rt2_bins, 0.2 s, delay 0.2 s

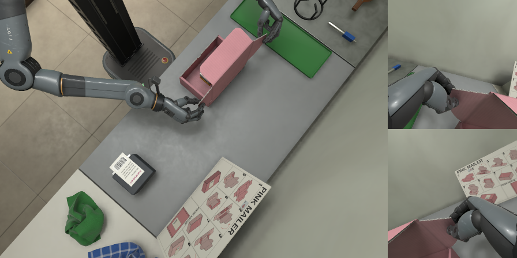R 644 -130 180, 33 82 -46, 93 -38 0, 1, tips 17 40 123, 24 55 125, 6 60 124, -13 40 64. L 665 214 180, 27 -74 -61, -94 -34 -1, 3, tips 16 -37 124, 24 -54 124, 6 -60 125, -13 -40 61. Base. Camera 755 -300 1011, -8 11 -99, 77 64 1

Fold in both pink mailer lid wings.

0 123 134 131 127 129 111 255 129 128 128 128 128 128 128 128 128 128 129 127 121 122 131 128 128 145 255 128 128 128 128 128 128 128 128 128 128 128 128 128 128 128
